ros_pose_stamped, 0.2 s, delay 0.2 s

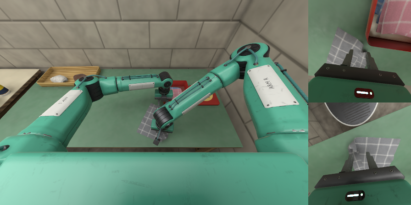R 344 -43 68, 7 -1 -100, 17 99 0, 41. L 538 -59 69, -10 0 -100, -2 -100 0, 41. Base. Head 0 54. Camera 129 -1 666, 58 0 -81, 0 -100 0
right_pose: {position: {x: 0.3441, y: -0.0433, z: 0.0675}, orientation: {x: 0.084, y: 0.996, z: -0.002, w: 0.037}}
right_gripper: {position: 0.0414}
left_pose: {position: {x: 0.5384, y: -0.0593, z: 0.0691}, orientation: {x: -0.999, y: 0.012, z: 0.048, w: 0.001}}
left_gripper: {position: 0.0409}
base: {forward: 0.0000, left: 0.0000, turn_left: 0.000}
head: {pan: 0.002, tilt: 0.948}

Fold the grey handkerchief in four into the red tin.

right_pose: {position: {x: 0.3570, y: 0.0255, z: 0.0564}, orientation: {x: 0.135, y: 0.990, z: -0.006, w: 0.031}}
left_pose: {position: {x: 0.5481, y: -0.0212, z: 0.0579}, orientation: {x: -0.995, y: 0.091, z: 0.041, w: 0.005}}
base: {forward: 0.0000, left: 0.0002, turn_left: 0.000}
